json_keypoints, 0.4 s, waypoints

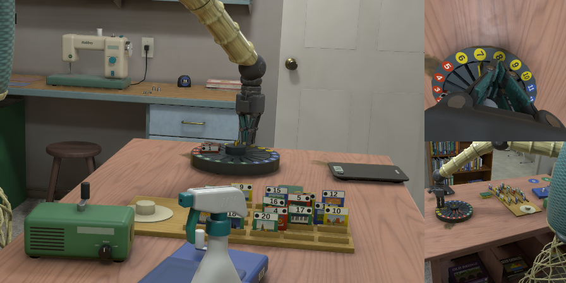R 926 99 827, 0 0 -100, 65 -76 0, 2. Base. Camera -16 -1784 1271, 39 90 -21, 92 -39 4
{"arm": {"points": [926.4, 99.3, 947.0, 919.1, 107.7, 827.0, 933.6, 90.9, 827.0]}, "base": [0.0, 0.0, 0.000]}

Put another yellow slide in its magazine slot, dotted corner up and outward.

{"arm": {"points": [926.4, 99.0, 946.7, 916.1, 111.5, 826.7, 936.9, 87.0, 826.7]}, "base": [0.0, 0.0, -0.001]}
